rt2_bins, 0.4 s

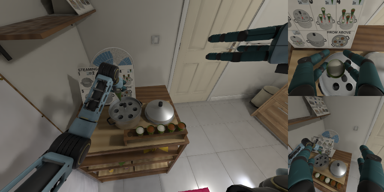R 369 -280 564, 91 30 -29, 30 -95 -3, 112, tips 19 -66 131, 19 66 131, -19 66 131, -19 -66 131. L 670 48 235, 55 -3 -84, -6 -100 -1, 31, tips 18 24 130, 19 -23 130, -19 -27 131, -19 26 131. Base. Camera 134 -17 652, 71 -13 -69, -18 -98 0

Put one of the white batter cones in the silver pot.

0 128 128 128 128 128 128 0 128 128 128 128 128 128 128 128 128 128 128 128 132 127 78 128 145 128 185 128 128 128 128 128 128 128 128 128 128 128 128 128 128 128
